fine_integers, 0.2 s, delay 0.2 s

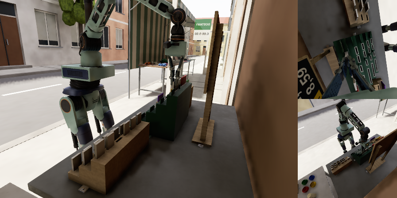R 598 -97 279, 1 1 -100, -100 6 -1, 6. Base. Camera 763 -888 422, -33 90 -29, 93 36 4
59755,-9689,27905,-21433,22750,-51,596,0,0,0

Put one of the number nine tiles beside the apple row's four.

59763,-9662,27341,-21431,22748,-73,13,-6,-1,0
